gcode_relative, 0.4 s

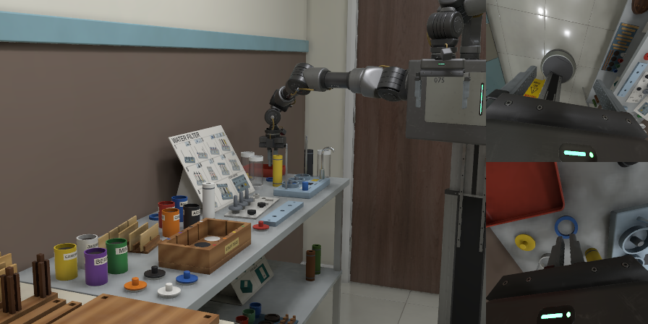R 18 -852 76, 0 1 -100, -34 94 1, 12. L 451 81 408, 0 0 -100, 26 -97 0, 110. Base. Camera 2027 752 528, -74 -65 -17, -66 75 0

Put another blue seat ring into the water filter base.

T1 G91 G1 X-1.4 Y-0.6 Z-24.9 A0.0 B0.1 C0.3 S11.9
